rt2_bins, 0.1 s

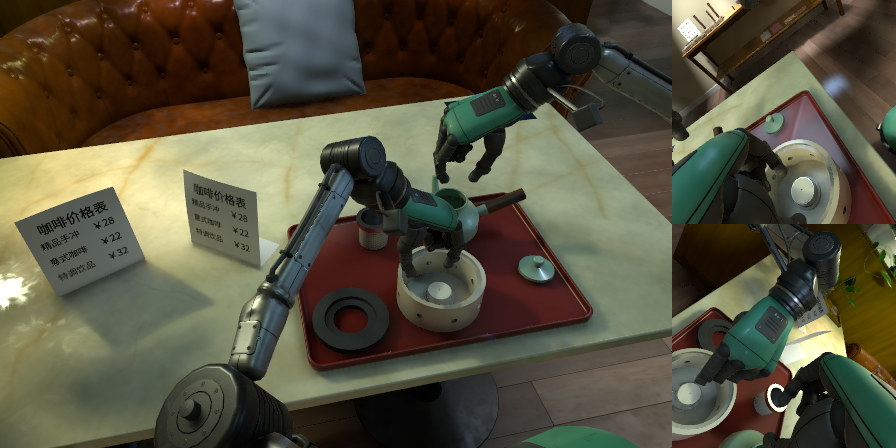R 585 -19 193, 16 6 -99, 22 97 9, 18, tips 16 22 124, 16 66 124, 6 44 73, -10 40 65, -22 39 59. L 514 58 102, -5 0 -100, 10 99 -1, 27, tips 15 -18 125, 15 -75 125, 6 -44 71, -10 -41 61, -22 -40 56. Base. Camera 76 341 651, 70 -23 -67, -35 -94 -4

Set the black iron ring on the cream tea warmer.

0 127 137 123 128 125 142 195 127 125 129 127 133 129 128 128 129 128 128 129 128 128 128 126 138 127 128 133 141 184 128 128 128 128 128 128 128 128 129 128 128 128 128 128 129 128 128 128
